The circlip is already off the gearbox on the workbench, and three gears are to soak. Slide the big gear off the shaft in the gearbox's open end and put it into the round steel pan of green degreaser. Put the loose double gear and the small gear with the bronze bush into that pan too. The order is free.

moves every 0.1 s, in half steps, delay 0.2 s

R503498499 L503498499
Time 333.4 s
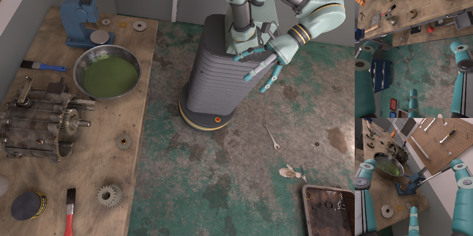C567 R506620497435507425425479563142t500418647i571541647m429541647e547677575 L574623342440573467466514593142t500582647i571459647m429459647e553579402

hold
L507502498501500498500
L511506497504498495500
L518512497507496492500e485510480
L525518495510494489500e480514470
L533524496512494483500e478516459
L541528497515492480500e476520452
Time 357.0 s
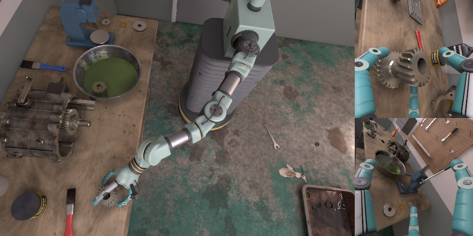C567 R505626496434507425425479563142t500418647i571541647m429541647e547683575 L454693251433547442464412469103t500560647i552470646m448470647e553665324

hold
hold
hold
hold
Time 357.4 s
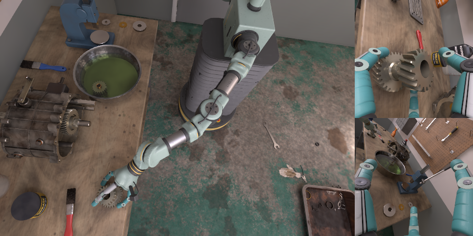C567 R506626496434507425425479563142t500418647i571541647m429541647e547683575 L454694250434547442465412469103t500560647i552470646m448470647e550666326

L504496506
hold
hold
hold
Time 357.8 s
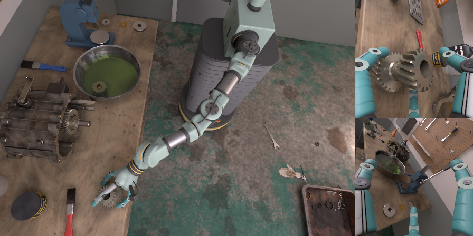C567 R506626496434507425425479563142t500418647i571541647m429541647e547683575 L454694250434547442465412469103t500560647i552470646m448470647e550666326

hold
Lt500493500i495502500m505502500
hold
Li495502500m504503500
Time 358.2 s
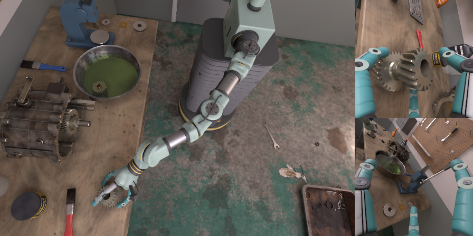C567 R506626496434507425425479563142t500418647i571541647m429541647e547683575 L454695250434547442464412469103t500560647i552470646m448470647e551666326

Lt500499500i495503500m504503500
Li496503500m504503500
Lt500499500i496503500m505502500
Lt500498500i496503500m505502500
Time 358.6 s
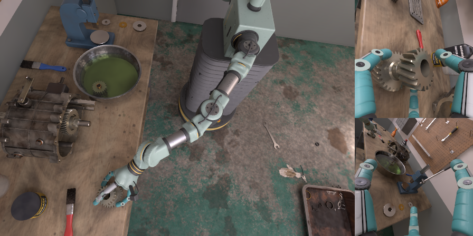C567 R506626496434507425425479563142t500418647i571541647m429541647e547683575 L454695250434547442464412469091t500553647i546473646m453473647e551666326

Lt500496500i495502500m504502500
Lt500496500i496502500m504503500
Lt500496500i496502500m504503500
Lt500495500i496503500m504503500
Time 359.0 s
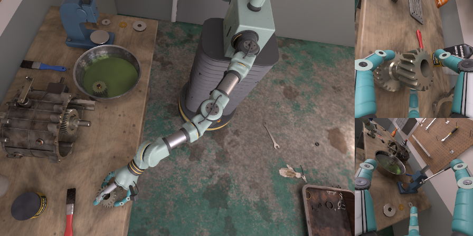C567 R506626496434507425425479563142t500418647i571541647m429541647e547683575 L454695250434547442465412469082t500552647i542476646m459476647e551666326

Lt500495500i496503500m504502500
Lt500495500i496503500m504502500
Lt500495500i496502500m504502500
Lt500495500i496502500m504502500
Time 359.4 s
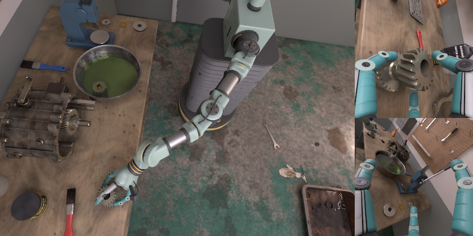C567 R506626496434507425425479563142t500418647i571541647m429541647e547683575 L454695250434547442465412469073t500547647i538478646m463479647e551666326

Lt500495500i496502500m504503500
Lt500500499i496502500m504503500
Li496502500m504503500
Li496502500m505502500
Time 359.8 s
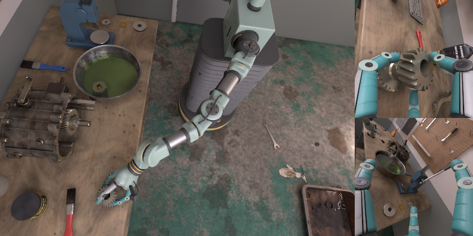C567 R506626496434507425425479563142t500418647i571541647m429541647e547683575 L454694250434547442465412469061t500541647i533481647m468481647e551666326

Li496502500m505502500
Li496502500m504502500
Li496502500m504503500
Li499500500m504503500
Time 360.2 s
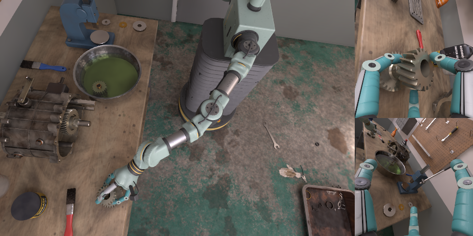C567 R506626496434507425425479563142t500418647i571541647m429541647e547683575 L454695250434547442465412469055t500542646i528484647m473484647e551666326

Lt500495500i494504498m506504498
Lt500483496i479512490m521511490
Lt500472491i466519480m533518479
Lt500469488i463519476m536519475
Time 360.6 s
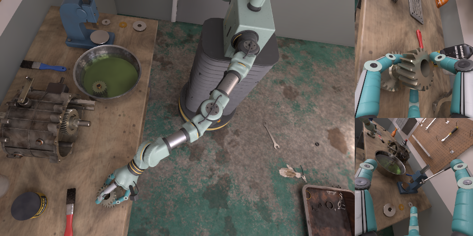C567 R506626496434507425425479563142t500418647i571541647m429541647e547683575 L454695250434547442464412469051t500542646i527485647m475486647e551666326

Lt500471489i464516477
Lm535515477
Lt500473490
L506498506i464515477m535514477
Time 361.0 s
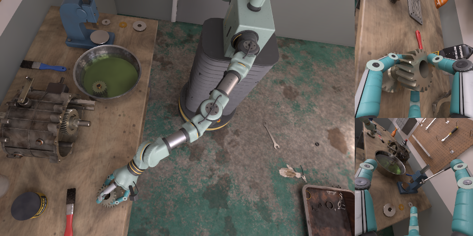C567 R506626496434507425425479563142t500418647i571541647m429541647e547683575 L453694250433546441465411470042t500537645i524490645m478491645e550666326

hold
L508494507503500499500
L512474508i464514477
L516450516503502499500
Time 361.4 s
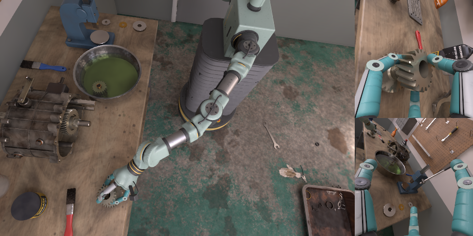C567 R506626496434507425425479563142t500418647i571541647m429541647e547683575 L453694250433546441465411470042t500536645i524489645m478491645e550666326

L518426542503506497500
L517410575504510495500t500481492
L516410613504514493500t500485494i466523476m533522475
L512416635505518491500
